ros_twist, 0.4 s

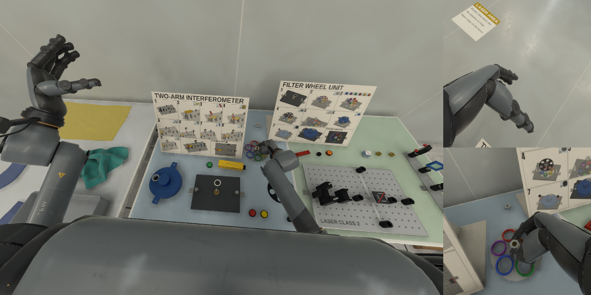R 533 -153 24, 26 59 -76, 83 -55 -14, 7, tips 16 28 123, 25 59 124, 6 44 72, -13 40 64. L 451 372 482, 68 -72 15, -61 -67 -42, 96, tips 17 13 122, 29 -106 123, 6 -107 125, -18 -107 121. Base. Head 4 58. Camera 119 5 675, 53 4 -85, 7 -100 0

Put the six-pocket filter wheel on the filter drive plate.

right_twist: {linear: {x: 0.000, y: 0.001, z: 0.096}, angular: {x: 0.00, y: 0.00, z: 0.00}}
right_gripper: {position: 0.000}
right_thumb: {thumb_x: 0.003, thumb_y: 0.000, thumb_z: -0.001}
right_index: {index_x: 0.000, index_y: -0.003, index_z: -0.001}
right_middle: {middle_x: 0.000, middle_y: 0.000, middle_z: -0.007}
right_ring: {ring_x: 0.000, ring_y: 0.000, ring_z: -0.010}
left_twist: {linear: {x: 0.000, y: 0.000, z: 0.000}, angular: {x: 0.00, y: 0.00, z: 0.00}}
left_gripper: {position: 0.096}
left_thumb: {thumb_x: 0.000, thumb_y: 0.000, thumb_z: 0.000}
left_index: {index_x: 0.000, index_y: 0.000, index_z: 0.000}
left_middle: {middle_x: 0.000, middle_y: 0.000, middle_z: 0.000}
left_ring: {ring_x: 0.000, ring_y: 0.000, ring_z: 0.000}
cmd_vel: {linear: {x: 0.000, y: 0.000}, angular: {z: 0.000}}
head: {pan: 0.00, tilt: 0.00}
